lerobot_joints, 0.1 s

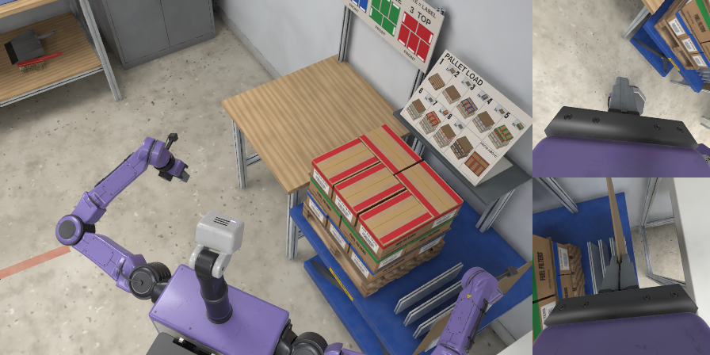R joints 126 86 55 79 55 71 12, 545 -672 249, 48 -32 -82, -56 -83 0, 7. L joints 125 88 84 116 67 112 -8, 446 362 374, 34 -19 -92, -7 -98 18, 0. Torso joints 683. Base. Camera -326 -337 1705, 53 27 -80, 43 -90 -2
{"right_j1.pos": 125.5, "right_j2.pos": 85.5, "right_j3.pos": 55.2, "right_j4.pos": 79.1, "right_j5.pos": 55.5, "right_j6.pos": 70.8, "right_j7.pos": 11.9, "right_grip.pos": 7, "left_j1.pos": 124.6, "left_j2.pos": 87.9, "left_j3.pos": 84.0, "left_j4.pos": 116.3, "left_j5.pos": 67.2, "left_j6.pos": 112.4, "left_j7.pos": -7.6, "left_grip.pos": 0, "t1.pos": 683.4, "forward.pos": 0.0, "left.pos": 0.0, "turn_left.pos": 0.0}

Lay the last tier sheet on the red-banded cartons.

{"right_j1.pos": 130.3, "right_j2.pos": 84.3, "right_j3.pos": 57.7, "right_j4.pos": 77.7, "right_j5.pos": 53.3, "right_j6.pos": 79.2, "right_j7.pos": 6.4, "right_grip.pos": 0, "left_j1.pos": 124.6, "left_j2.pos": 88.0, "left_j3.pos": 84.0, "left_j4.pos": 116.3, "left_j5.pos": 67.2, "left_j6.pos": 112.4, "left_j7.pos": -7.7, "left_grip.pos": 1, "t1.pos": 683.5, "forward.pos": 0.1, "left.pos": 0.0, "turn_left.pos": 0.0}
